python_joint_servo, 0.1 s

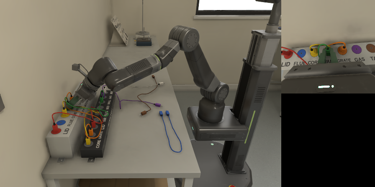R joints -33 47 54 -34 43 50, 782 296 122, 71 0 -70, 0 -100 -1, 13. Torso joints 253. Base. Camera 494 1053 567, -1 -89 -46, -100 1 0
arm.servo_j([-0.568, 0.819, 0.948, -0.591, 0.752, 0.881])
arm.gripper.move(0.013)
torso.move(0.253)
base.move(0.000, 0.000, 0.000)

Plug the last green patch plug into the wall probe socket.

arm.servo_j([-0.568, 0.816, 0.958, -0.608, 0.740, 0.896])
arm.gripper.move(0.000)
